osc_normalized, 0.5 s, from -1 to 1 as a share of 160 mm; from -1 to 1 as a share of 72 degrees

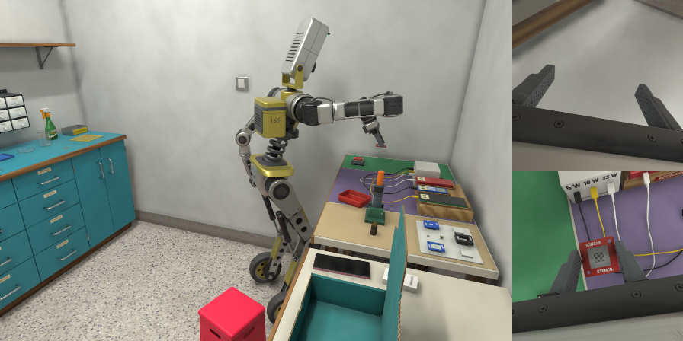R 453 -155 975, 42 -32 -85, -61 -80 0, 47. L 126 309 542, 86 -2 -51, -37 68 -64, 110. Base. Camera -550 -1454 1412, 26 90 -35, 96 -28 0

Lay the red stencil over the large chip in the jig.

[0.070, 0.741, -0.104, 0.000, 0.000, 0.000, 0.19, 0.000, 0.000, 0.000, 0.000, 0.000, 0.000, -1.00, 0.000, 0.000, 0.000]
